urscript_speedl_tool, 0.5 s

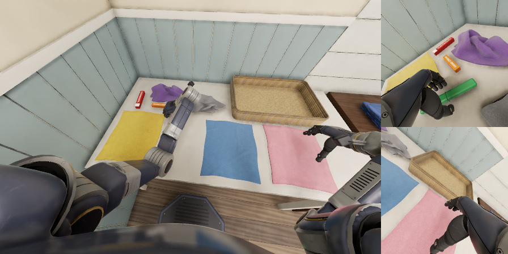R 490 459 232, 0 100 0, 15 0 99, 96, tips 15 -12 123, 21 106 124, 4 106 125, -13 107 122, -28 104 102. L -94 576 504, 5 99 17, 97 0 -26, 50, tips 15 -15 125, 21 -79 126, 4 -80 125, -12 -80 122, -27 -82 109. Base. Head 8 55. Camera 612, 0 82 57, 100 0 0

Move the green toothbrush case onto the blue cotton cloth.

speedl(in_tool([0.000, 0.000, 0.000, 0.00, 0.00, 0.00]), a=5) # right
rq_move(0) # right
set_thumb([0.000, 0.000, 0.000]) # right
set_index([0.000, 0.000, 0.000]) # right
set_middle([0.000, 0.000, 0.000]) # right
set_ring([0.000, 0.000, 0.000]) # right
set_little([0.000, 0.000, 0.000]) # right
speedl(in_tool([-0.005, -0.001, 0.024, 0.00, 0.00, 0.00]), a=5) # left
rq_move(122) # left
set_thumb([0.000, 0.000, 0.000]) # left
set_index([0.000, 0.000, 0.000]) # left
set_middle([0.000, 0.000, 0.000]) # left
set_ring([0.000, 0.000, 0.000]) # left
set_little([0.000, 0.000, 0.000]) # left
set_base([0.000, 0.000, 0.000])
set_head([0.00, 0.00])
